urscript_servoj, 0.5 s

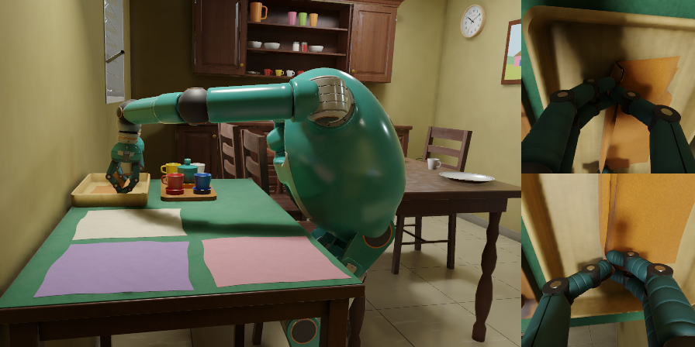R joints 94 53 -65 73 80 -84 35, 629 -213 817, 9 0 -100, 99 10 9, 0, tips 0 -4 142, 12 6 145, -12 6 145. L joints 109 20 -78 52 -96 82 60, 615 -30 814, 9 1 -100, 99 8 9, 0, tips 0 12 143, 12 0 145, -12 2 144. Torso joints 405. Base. Camera 404 1293 1105, -15 -97 -17, -99 15 4
servoj([1.6454, 0.9182, -1.1420, 1.2800, 1.3982, -1.4685, 0.6179]) # right
rq_move(255) # right
set_thumb([0.000, -0.004, 0.142]) # right
set_index([0.012, 0.006, 0.145]) # right
set_middle([-0.012, 0.006, 0.145]) # right
servoj([1.8993, 0.3564, -1.3545, 0.9127, -1.6824, 1.4258, 1.0500]) # left
rq_move(255) # left
set_thumb([0.000, 0.012, 0.143]) # left
set_index([0.012, 0.000, 0.145]) # left
set_middle([-0.012, 0.002, 0.144]) # left
set_torso([0.405])
set_base([0.000, 0.000, 0.0000])

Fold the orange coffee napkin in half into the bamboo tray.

servoj([1.6392, 0.9177, -1.1430, 1.2816, 1.4031, -1.4756, 0.6178]) # right
set_thumb([0.000, 0.011, 0.133]) # right
set_index([0.012, -0.009, 0.138]) # right
set_middle([-0.012, -0.008, 0.138]) # right
servoj([1.8910, 0.3516, -1.3528, 0.9078, -1.6752, 1.4271, 1.0465]) # left
set_thumb([0.000, -0.008, 0.133]) # left
set_index([0.012, 0.014, 0.137]) # left
set_middle([-0.012, 0.015, 0.136]) # left
